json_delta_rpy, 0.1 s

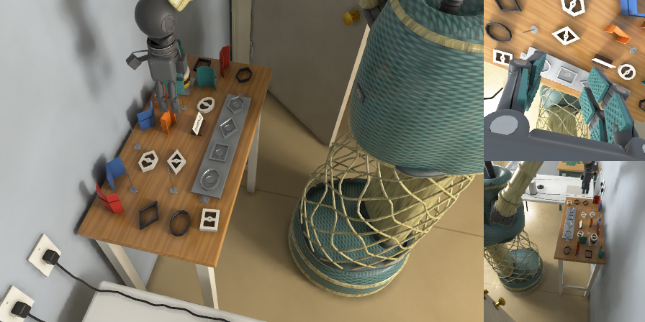R 724 13 1125, -1 0 -100, -24 -97 0, 57. Base. Camera 663 744 1811, -10 -59 -80, -99 15 1

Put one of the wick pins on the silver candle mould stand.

{"arm": {"position": {"x": 21.5, "y": 10.4, "z": -4.0}, "rotation": {"roll": 0.0, "pitch": 0.1, "yaw": -3.8}, "grip": 0.26}}
